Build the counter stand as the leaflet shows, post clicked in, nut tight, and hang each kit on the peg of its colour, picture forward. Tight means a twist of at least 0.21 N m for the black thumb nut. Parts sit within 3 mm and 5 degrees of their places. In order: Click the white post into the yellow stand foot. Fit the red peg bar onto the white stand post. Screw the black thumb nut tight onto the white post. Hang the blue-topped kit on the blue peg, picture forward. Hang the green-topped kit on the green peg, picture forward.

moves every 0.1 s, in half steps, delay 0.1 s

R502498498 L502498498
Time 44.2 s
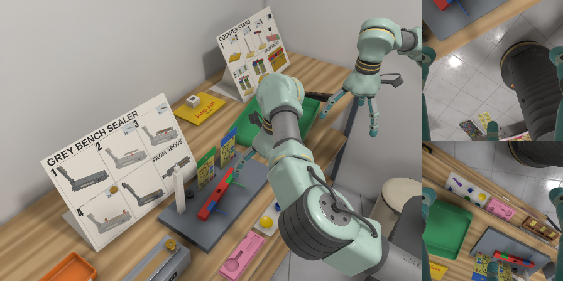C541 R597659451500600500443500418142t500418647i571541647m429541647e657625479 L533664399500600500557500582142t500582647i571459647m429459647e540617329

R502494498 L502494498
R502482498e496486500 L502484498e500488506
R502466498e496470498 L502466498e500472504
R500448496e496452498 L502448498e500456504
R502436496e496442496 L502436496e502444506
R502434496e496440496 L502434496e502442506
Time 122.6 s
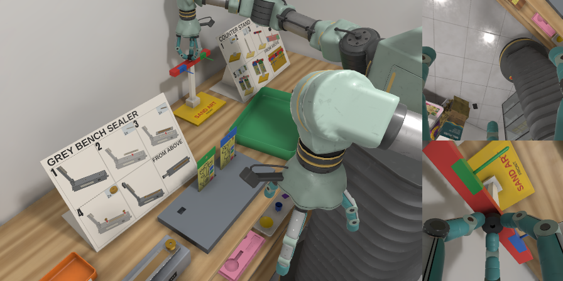C541 R476667559500600500473500404021t500481646i516511645m485508645e544616540 L534624334500600500449500586142t500582647i571459647m429459647e601578310

R510496497498634500500i485488491
R508498498498634500500
R508498496500634500500
R508496496500634500500
R508496494500634500500
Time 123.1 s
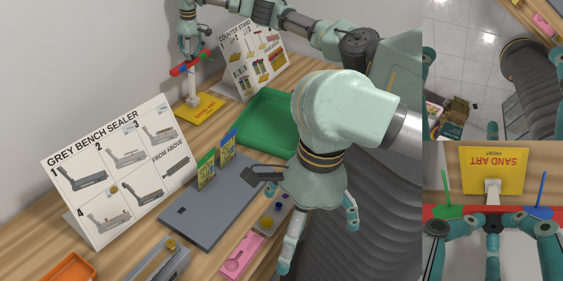C541 R476667560500600500403500476021t500481645i516511646m485509645e544616540 L534624334500600500449500586142t500582647i571459647m429459647e601578310

R508496494498636500500
R508496494498628500500t500509496i488489493m512494494
R508496494498594500500t500503499i496496498m504498498
R506496494500546500500t500499500i500501500m499500500
R506496494500478500500t500498500i501501500m498501500
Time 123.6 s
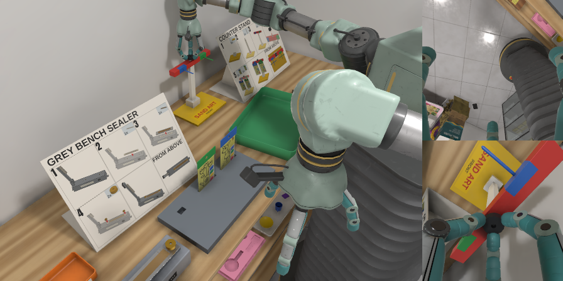C541 R476667560500600500416500554022t500481646i517511646m486510645e544616540 L534624334500600500449500586142t500582647i571459647m429459647e601578310

R504498494500420500500t500500499i499499500m500499500
R504498494500384500500t500499500i500499500m500499500
R504498496500370500500t500496500i503501499m498501499
R504498496500366500500t500493501i506502500m495505500
R504498496500364500500i506502500m495506500
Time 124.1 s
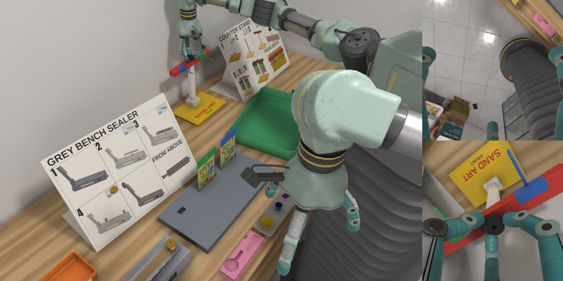C541 R476667559500600500400500500029t500478646i519513646m480510646e544616540 L535624334500600500449500586142t500582647i571459647m429459647e600578310

R504498498500364500500t500496501m495504501
R506498500500364500500m498501501
R506498500500364500500
R506498500500364500500t500499500
R506496498500364500500i500499500
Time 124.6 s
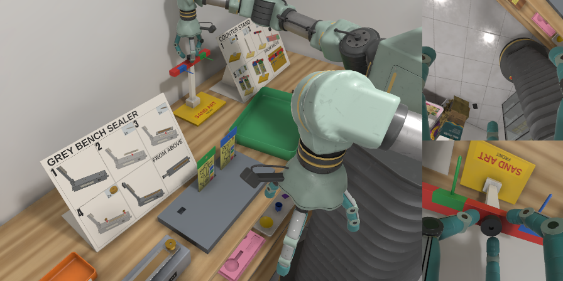C541 R476667559500600500436500423040t500473647i524515646m476515647e544616540 L535625333500600500449500586142t500582647i571459647m429459647e600578310

R506496498500364500500
R504496498500364500500
R504498498500364500500t500502500i498499500m502499500
R504498498500364500500t500504499i496498499m505497498
R506498500500364500500t500503500i498499500m503498500
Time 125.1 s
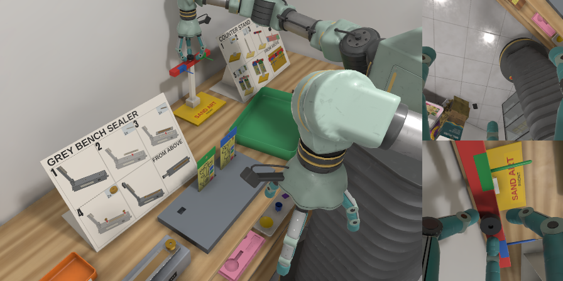C541 R476667559500600500529500404040t500472647i524514646m476514647e544616540 L535624334500600500449500586142t500582647i571459647m429459647e600578310

R506496500500364502500t500502499i497498499m503498499
R506496500500370502500t500506498i492495497m508495497
R504496498500406502500t500504501i497498501m503498501
Rt500500501m502499501
R504498498500482500500i502502501m498501501
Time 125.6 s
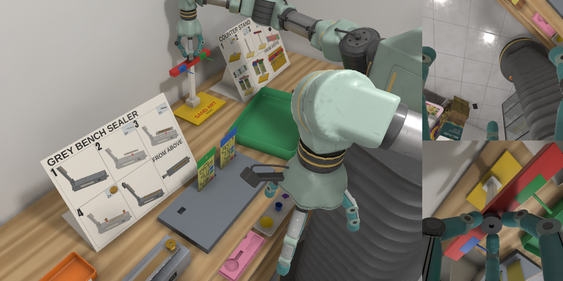C541 R476667559500600500594500465025t500478646i517510645m483510645e545616540 L535624334500600500449500586142t500582647i571459647m429459647e600578310

Rt500504498i495497497m505497497
Rt500512495i486492493m513492493
Rt500516494i482490491m518490491
Rt500514494
Ri483490491
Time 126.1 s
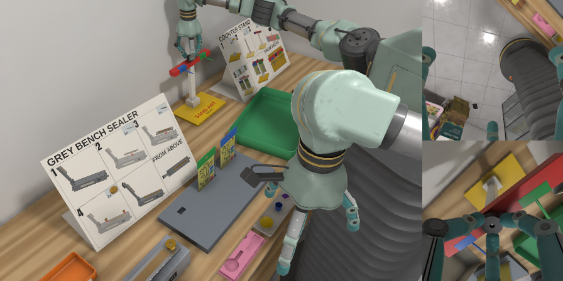C541 R476667559500600500596500472021t500480646i516509645m485509645e544616540 L535624333500600500449500586142t500582647i571459647m429459647e600578310

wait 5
R506498500
hold
hold
hold
R506498500500544500500
R506498500500586500500
R506498500500620500500
R506498500500632500500
R506498500500636500500
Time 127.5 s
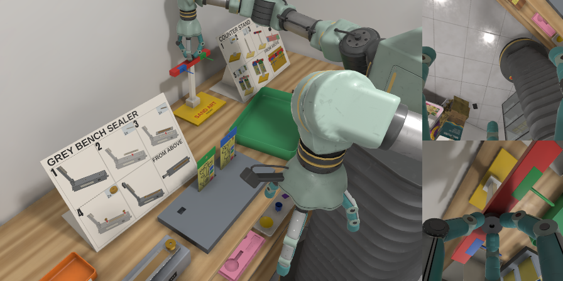C541 R476667559500600500573500432021t500480646i516509645m485508645e544616540 L534625333500600500449500586142t500582647i571459647m429459647e600578310

R508498500500638500500
R508498500500638500500
R508498500500636500500
R508498500500636500500
R508498498500636500500i485490491m518491490
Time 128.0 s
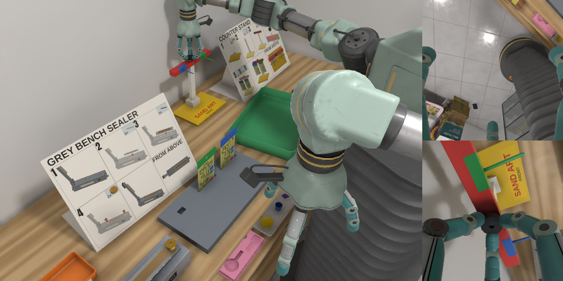C541 R476667559499600500495500400021t500480646i515510645m484508645e544616540 L534624334500600500449500586142t500582647i571459647m429459647e600578310

R510498497500638500500
R510498497500638500500
R510498497498638500500
R510498497498636500500
R510498497498636500500
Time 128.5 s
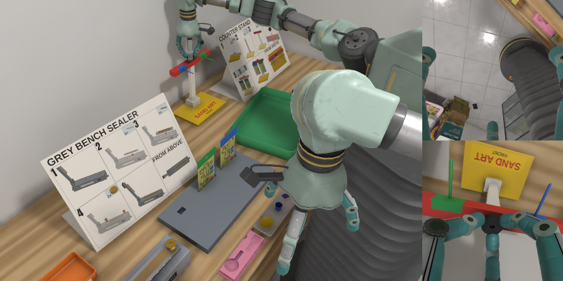C541 R476667559499600501414500449021t500481646i515510645m485509645e545616540 L534624334500600500449500586142t500582647i571459647m429459647e601578310

R508498496498636498500
R508498496498638498500
R508498496498630500500t500509496i488491493m513492493
R508498494500594500500t500503499i496497498m505497498
R508498494500546500500t500499500i500501500m499500500
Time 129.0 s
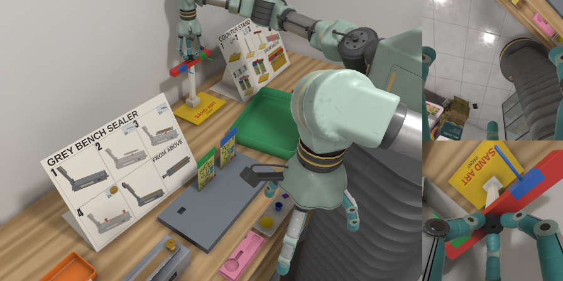C541 R476667560500600500409500542021t500481645i516510645m485510645e544617540 L534624334500600500449500586142t500582647i571459647m429459647e601578310

R508498494500478500500t500498500i501501500m498501500
R506498494500422500500t500499500i499499500m500499500
R506498496500384500500t500498500i500499500m499499500
R504498496498368500500t500496500i503500499m498501499
R504498498498364500500t500494501i506501500m495504500
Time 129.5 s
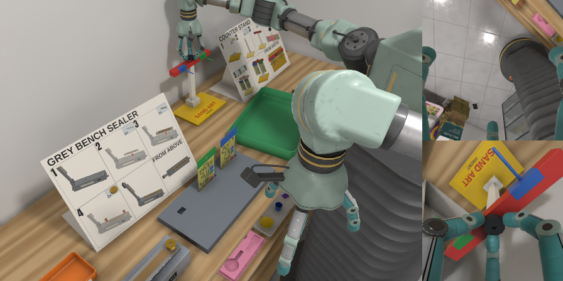C541 R476667559500600501404500529027t500479646i518513646m482510646e545616540 L535624334500600500449500586142t500582647i571459647m429459647e600578310

R506498498500364500500t500495501i506502500m494504500
R506498498502364500500t500496501i504502501
R506498498502364500500m498501500
R506498498500364500500
R506498498500364500500
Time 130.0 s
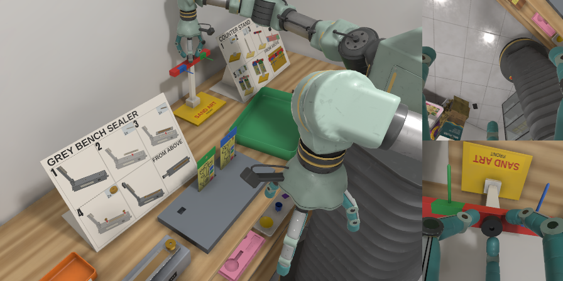C541 R476667559500600500423500437040t500473647i524514646m476514646e544617540 L535624333500600500449500586142t500582647i571459647m429459647e600578310

R506496500500364500500
R506496500500364500500
R506496500500364500500
R504498498500364500500t500502500i499499500m502499500
R504498498500364500500t500504499i496497499m504497499
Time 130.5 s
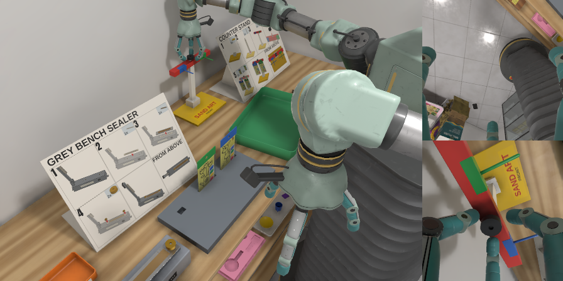C541 R476667559500600500509500400040t500472647i524514646m476514646e544617540 L535624334500600500449500586142t500582647i571459647m429459647e600578310

R504498498500364500500t500503500i498498501m502499501
R506498498500364500500t500502500i498499500m501499500
R506496498500372502500t500507498i492495497m508495497
R506496500500408502500t500502499i497498499m502498499
Rt500506498i492495497m508495497
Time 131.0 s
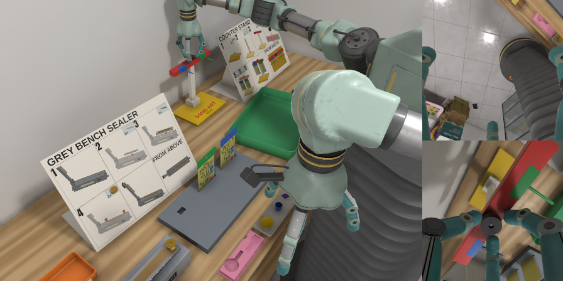C541 R476667559500600500591500458027t500478646i518510645m481511645e544616540 L534624334500600500449500586142t500582647i571459647m429459647e600578310

R506498498500482500500t500498501i503502502m497502502
Rm500500502
Rt500501500i499499500m500500501
Rt500509497i490494496m509495496
Rt500515494i482489491m516491491
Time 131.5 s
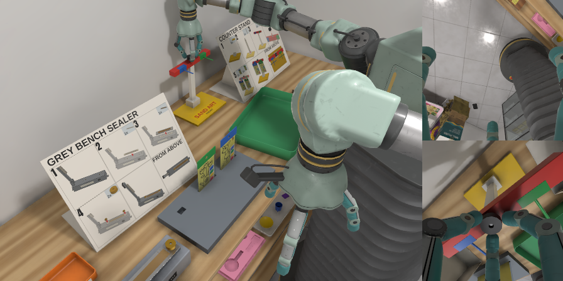C541 R476667559500600500596500471026t500477646i518510646m482510646e544616540 L535624333500600500449500586142t500582647i571459647m429459647e600578310

Rt500512495i486492493m513493493
Rt500512495i487492493
Ri487491493m511493494
hold
Rt500512494i487491492
Ri486490492m512492493
Rt500513494
Ri486490491
Ri485489491m513492493
R506496498500522500500
R506496498500564500500
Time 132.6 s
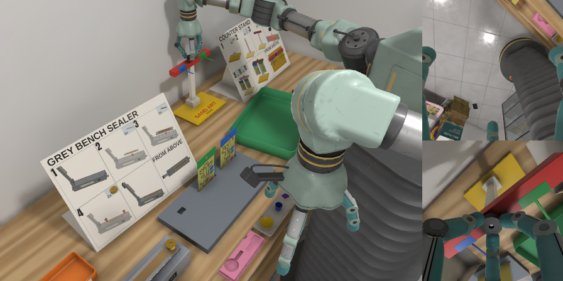C541 R476667559500600500596500471021t500480646i515509645m486509644e544616540 L534624334500600500449500586142t500582647i571459647m429459647e600578310

R506496498500602500500
R506496498500626500500
R506496498500634500500
R506496498500636500500
R506496498500636500500
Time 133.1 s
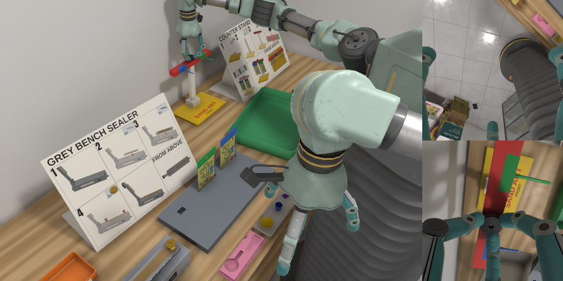C541 R476667559500600500541500409021t500480646i515509645m486509644e544617540 L534624334500600500449500586142t500582647i571459647m429459647e600578310

R508496500500634500500m512491493
R508496500500634500500
R508496500500636500500
R508496498502636500500
R510496497500636500500
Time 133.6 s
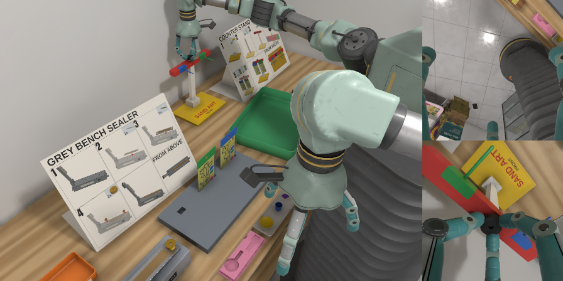C541 R476668559500600500457500410021t500480646i515509645m485509645e544617540 L534624334500600500449500586142t500582647i571459647m429459647e601578310

R510496497500636500500
R510496497500636500500i487489492
R510496497500636500500
R510496497500636500500
R510496497500636500500
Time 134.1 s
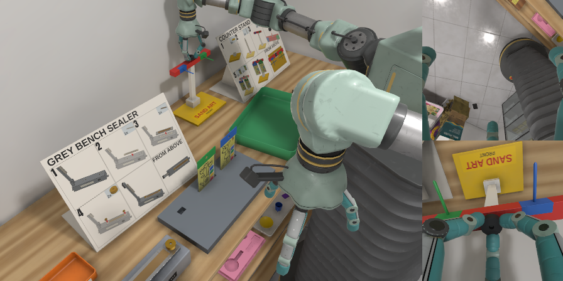C541 R476667559500600500401500485021t500480646i515510645m485509645e544617540 L534624334500600500449500586142t500582647i571459647m429459647e601578310

R508496498500636500500i486488491m513489492
R508498496500612500500t500506497i493494496m507494496
R508498496500572500500t500501500i499500500m500500501
R510496493500510500500t500498500i501501500m499501500
R510496493500448500500t500497500i502501500m498501500
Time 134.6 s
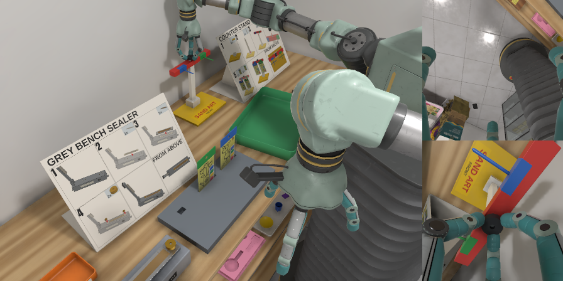C541 R476667559500600500419500558024t500480646i516512646m484511646e544617540 L534624334500600500449500586142t500582647i571459647m429459647e601578310

R508498496500400500500t500499500i500499499m500499499
R506498496498374500500t500498500i501498499m499499499
R506498498498366500500t500496501i505501500m496501500
R506498498500364500500t500495500i507502500m494503500
R506498498500364500500t500496501i506502501m494504501
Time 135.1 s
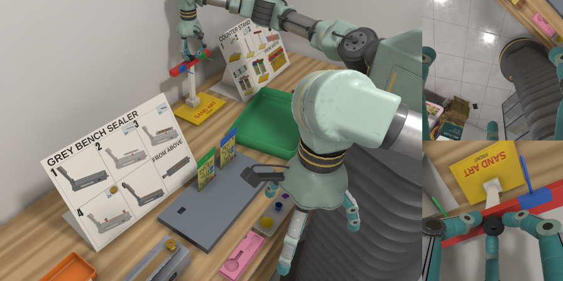C541 R476667559500600500402500481034t500475646i521513646m479512646e544617540 L535624334500600500449500586142t500582647i571459647m429459647e600578310

R506498498500364500500m496503501
R506498498500364500500m499501501
R506498498500364500500t500499500
R506498500500364502500
R506496500500366502500
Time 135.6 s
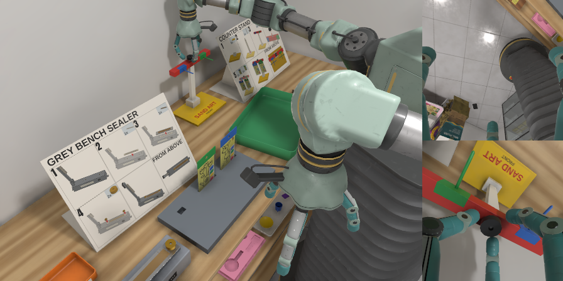C541 R476667559500600500452500412040t500472647i524514646m475514647e544617540 L535624334500600500449500586142t500582647i571459647m429459647e600578310

R506496500500366502500
R506496498500366500500
R504498498500364500500t500502499i498499499m503498499
R504498498500364500500t500506498i493496497m508495497
R506498498500364500500t500501500i499500500m501500500
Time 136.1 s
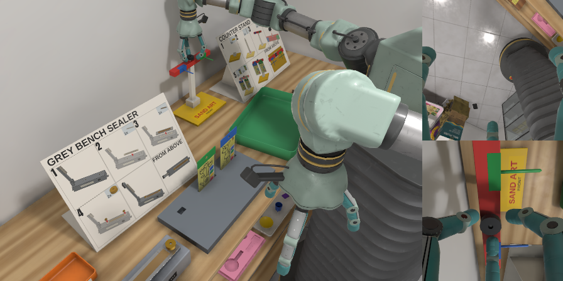C541 R476667559500600500554500416035t500474646i522513645m478512646e544617540 L535624334500600500449500586142t500582647i571459647m429459647e600578310

R506498498500364502500t500504499i495497499m505497498
R506498498500388502500t500500501i501501502m500500501
R506498500502430502500t500503501i498499501m502499501
Rt500502501i498499501
R506496500500490500500t500504501m503498501
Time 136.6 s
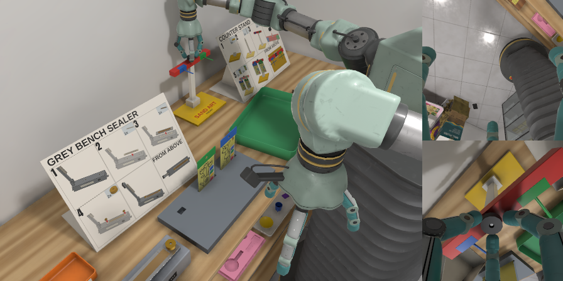C541 R476667559500600500595500470029t500477647i519511646m481511646e545616540 L535624334500600500449500586142t500582647i571459647m429459647e600578310

Rt500499500i496498500m504498500
Rt500502499i499499499m501499499
Rt500508496i492495496m507496496
Rt500513495i488493493m512493493
Rt500510496i490494495m509495495
Rt500510496i489493495m510494495
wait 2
R506496498500544500500i489494494
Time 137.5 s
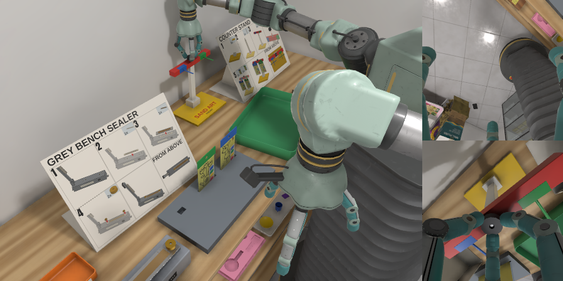C541 R476667559500600500596500471022t500479646i516509646m485509645e544617540 L534624334500600500449500586142t500582647i571459647m429459647e600578310

R506496498500588500500
R506496496500620500500
R506496496500632500500
R506496498500634500500t500510496i488494494m511493494
R508496498500636500500t500512495i486493493m513492493
